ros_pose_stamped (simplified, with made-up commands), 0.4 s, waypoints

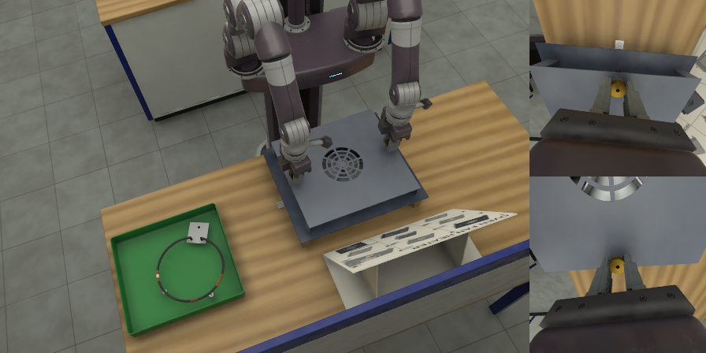R 440 -133 148, -1 0 -100, 97 23 -1, 25. L 403 164 147, 0 0 -100, 100 2 0, 25. Base. Camera 1088 -286 1277, -51 5 -86, 22 97 -7
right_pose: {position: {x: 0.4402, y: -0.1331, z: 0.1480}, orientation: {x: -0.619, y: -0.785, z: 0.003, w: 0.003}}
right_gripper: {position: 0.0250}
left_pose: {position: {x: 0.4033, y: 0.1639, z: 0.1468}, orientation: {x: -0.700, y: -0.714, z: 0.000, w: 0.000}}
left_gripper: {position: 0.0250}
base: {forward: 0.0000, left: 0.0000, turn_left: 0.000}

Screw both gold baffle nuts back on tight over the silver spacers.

right_pose: {position: {x: 0.4406, y: -0.1335, z: 0.1470}, orientation: {x: -0.909, y: -0.416, z: 0.003, w: -0.001}}
right_gripper: {position: 0.0000}
left_pose: {position: {x: 0.4031, y: 0.1643, z: 0.1471}, orientation: {x: -0.951, y: -0.311, z: 0.001, w: 0.001}}
left_gripper: {position: 0.0000}
base: {forward: 0.0000, left: -0.0001, turn_left: 0.000}
